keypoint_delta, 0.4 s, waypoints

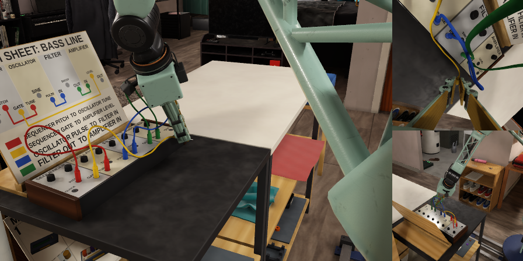R -46 400 917, 22 88 42, -19 -38 90, 11. Camera 1298, -1 40 92, 100 2 0

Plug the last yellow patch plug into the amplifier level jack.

R531482512408497519425503500
